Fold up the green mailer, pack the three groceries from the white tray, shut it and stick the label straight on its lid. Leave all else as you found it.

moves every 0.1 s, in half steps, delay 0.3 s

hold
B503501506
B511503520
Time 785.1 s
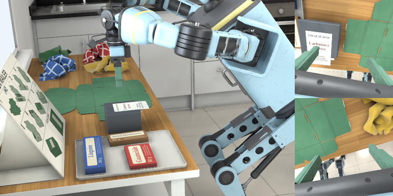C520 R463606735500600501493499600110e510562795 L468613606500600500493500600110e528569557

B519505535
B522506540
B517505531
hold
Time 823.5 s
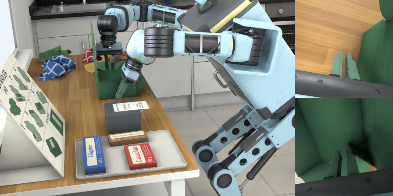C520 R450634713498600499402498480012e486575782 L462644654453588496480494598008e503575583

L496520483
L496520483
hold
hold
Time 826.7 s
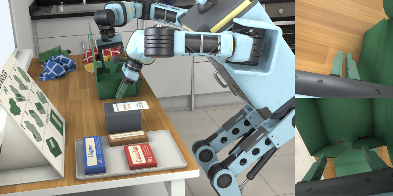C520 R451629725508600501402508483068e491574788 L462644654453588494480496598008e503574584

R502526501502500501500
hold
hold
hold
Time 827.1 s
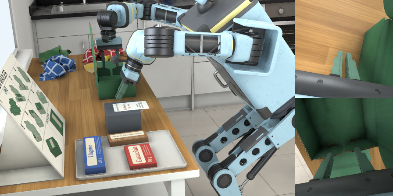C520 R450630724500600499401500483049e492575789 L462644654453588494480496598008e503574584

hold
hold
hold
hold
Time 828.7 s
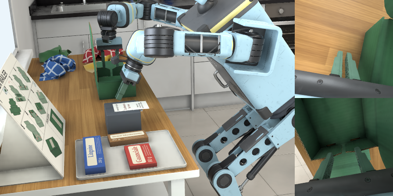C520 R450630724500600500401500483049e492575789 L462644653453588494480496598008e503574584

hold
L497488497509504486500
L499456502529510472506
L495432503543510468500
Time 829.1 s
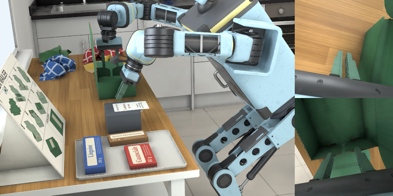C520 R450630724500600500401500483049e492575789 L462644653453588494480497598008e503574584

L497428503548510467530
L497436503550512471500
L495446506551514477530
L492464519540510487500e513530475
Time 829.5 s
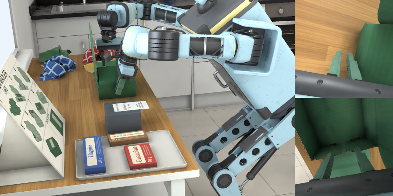C520 R450630725499600500401499483049e492575789 L462632654475594523484473595028e509576571

L491480532529504496508e501518496
L491498545515498504500
L491512545502494510493
L493524539491490514500
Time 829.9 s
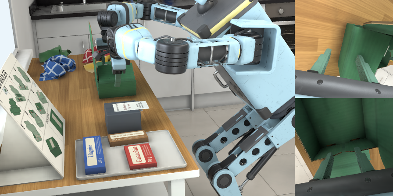C520 R450630724499600500401499483049e492575789 L461624656487586549486449585063e512582566

L491526532484488516490
L494526523476488516500
L497528513470490517495
L496530507463490516500
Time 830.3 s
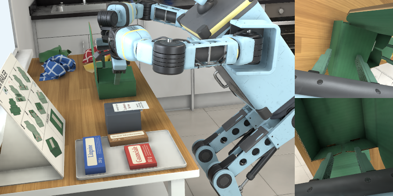C520 R450630724499600500401499483049e492575789 L460626665478585549486448584049e509581571

L498534506456490518503e475456570
L496536505451492519500
L497540503449494517493
L495538496458496512500
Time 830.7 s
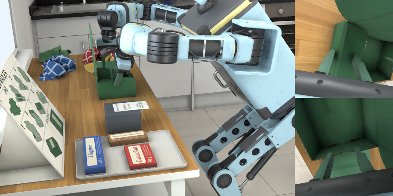C520 R450630724499600500401499483049e492575789 L460632668464590526484467593042e504573583

L495532491472498508482
L497524485486500504500
L499518486496502502490
L500518487498500499490
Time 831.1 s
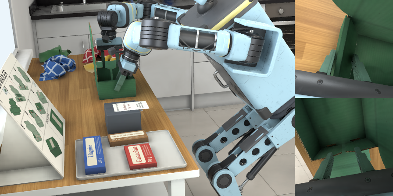C520 R450630724499600499401499483049e492575789 L459639668453588495483497598032e500570598

L501520490498500496490
L498534493497500495491
L498548496e494518510
L497548500
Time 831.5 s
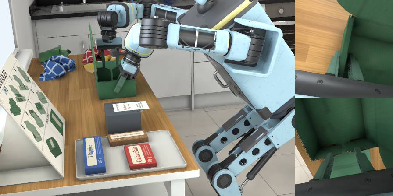C520 R450630724499600500401499483049e492575789 L459640666451587493483499599015e500570596

L497542500
L498538499500500500497
L497534500500500500506
L497526500
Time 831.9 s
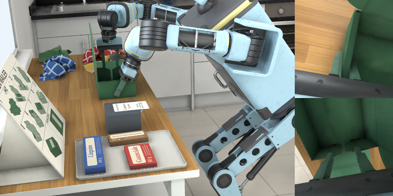C520 R450630724499600500401499483049e492575789 L460644665452587492483500599010e500571597

L496518499
L496516499
hold
hold
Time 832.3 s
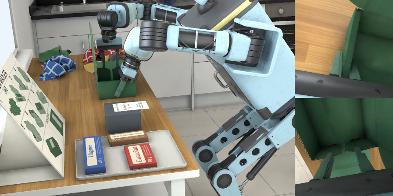C520 R450630724499600500401499483049e492575789 L460645665453588492483500599010e500572597

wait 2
R502492507 L496512499
R501460508501504498500e507478504 L496508499
R500442506500518500500 L498508493
R503448505500536500500 L499508486
R501472514500554500500 L501508477
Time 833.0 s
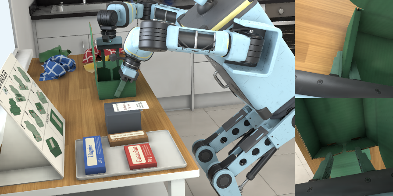C520 R450627725501600500401501484051e492574790 L460645665454588492483500599010e500571597

R497488526500564500500 L502508473
R494496532500568500500e517498520 L503508469
R496498533500568500500e519492518 L504508467
R496502533498570499500 L503508469
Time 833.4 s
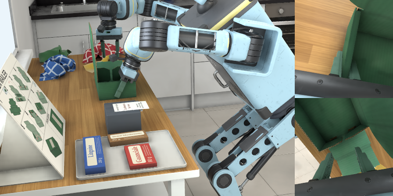C520 R450619728500600500402500521051e494571791 L460645662454588492482500598010e501571594

R493502533498570499460 L502508473
R489506541495568496460 L501508480
R486510548490566494460 L500508484
R485514552487566494463 L499512492
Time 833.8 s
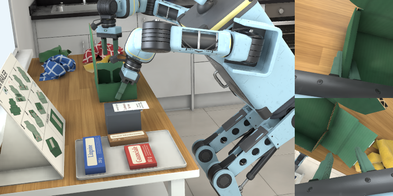C520 R449619737500600499429501571044e498571795 L461645655454588492482500598010e502571588

R483518551485564493500e527516527 L500514494
R485538540488552493500e526514525 L498516496
R488562527490538494500 Le497504500
R494590510493522496500
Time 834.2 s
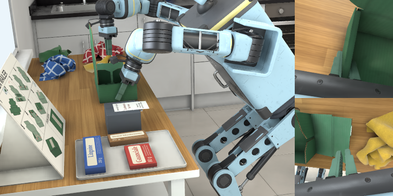C520 R446622746502599490466510593000e504574802 L461645654454588492483500598010e503571587

R497602500493508499500
R498572496
hold
R498500499
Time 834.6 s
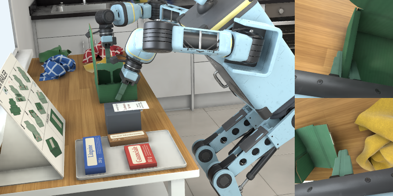C520 R445641750503598483484518597000e506580804 L461645654454588492483500598010e503571587

hold
hold
hold
R502516463494500498500
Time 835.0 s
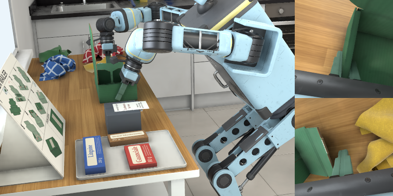C520 R445642750503598482484518597000e506581805 L461645654454588492483500598010e503571587

R507528430490500497500
R509524424488500498500
R508508441488500498500
R507488461491500498500e494494495
R505470473491500498500e497484495
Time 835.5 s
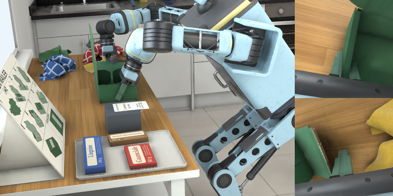C520 R446646739504597477484523596000e502583802 L461645654454588492483500598010e503571587

R504456470488500498500e498484499
R505452465486500498514
R505450465481498497500
R504446464478498498537
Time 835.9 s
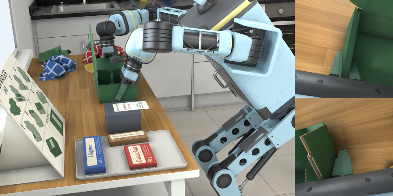C520 R447641733505595471485530594000e501580801 L461645654454588492483500598010e503570587

R503448471480502502500
R502450476482506506530
R505464473480504502500
R505480463480500496508
